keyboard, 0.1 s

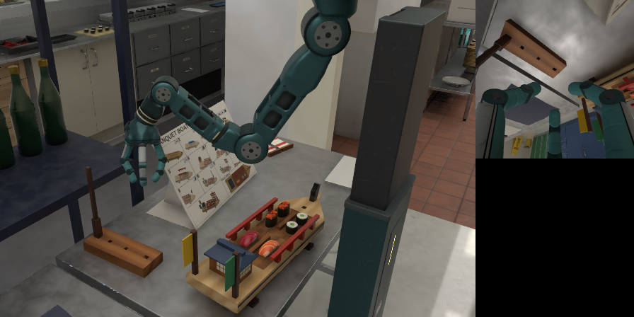R -237 604 1034, 2 94 -33, 93 -14 -33, 47, tips 0 -32 152, 28 16 152, -28 16 152. Base. Camera 831, 1 46 89, 100 -2 0

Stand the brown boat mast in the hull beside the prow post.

> d6 r18 w20 k3 e3
